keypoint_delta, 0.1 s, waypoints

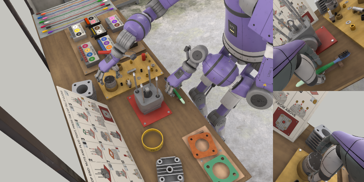R -227 828 697, -11 99 -5, -89 -12 -44, 68, tips 15 5 124, 24 88 125, 6 88 125, -10 40 66. L 87 875 643, 0 100 0, 90 0 44, 28, tips 15 -25 124, 21 -68 125, 4 -68 125, -12 -69 122. Base. Camera 891, -9 80 59, 99 11 0

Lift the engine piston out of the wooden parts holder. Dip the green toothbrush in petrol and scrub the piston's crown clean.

R499506500506500502498500498t500500500i500500500m500500500r500500500 L500505500504500502496500498t500500500m500501500r500500500 B500500500
